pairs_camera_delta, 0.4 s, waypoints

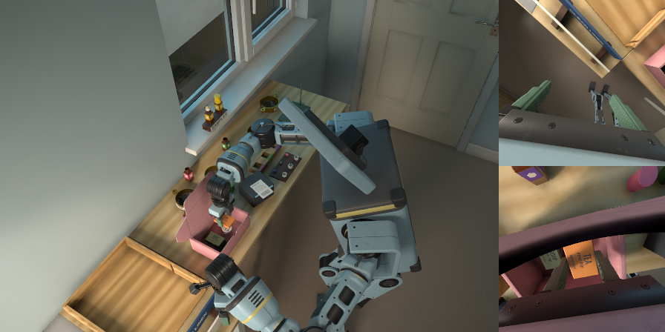R -101 217 1730, 6 66 75, 52 -66 54, 49. L -66 422 1303, 6 66 75, 6 -75 66, 110. Base. Camera 2362, -6 -66 -75

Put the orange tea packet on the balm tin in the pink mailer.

R: position x=+3 y=+32 z=+37 rotation rx=-0.1 ry=-0.3 rz=-0.3 grip=-2 | L: position x=+0 y=+0 z=+0 | base forward=+0 left=+0 turn_left=+0.0
